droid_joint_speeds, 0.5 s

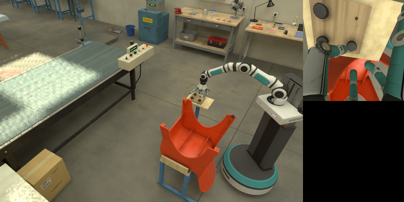R joints 48 61 65 0 55 -136, 515 -503 477, -1 1 -100, 3 100 1, 52, tips 0 -34 146, 113 -37 129, 20 27 146, -20 28 146, -112 -36 129. Torso joints 805. Base. Camera 1503 1125 1840, -20 -76 -62, -97 25 0

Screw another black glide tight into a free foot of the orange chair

[0.01, 0.06, -0.07, 0.00, 0.01, -0.04, 0.67, 0.000, 0.000, 0.000, 0.000, 0.000, 0.000, 0.000, 0.000, 0.000, 0.000, 0.000, 0.000, 0.000, 0.000, 0.000, 0.000, 0.000, 0.000, 0.000]
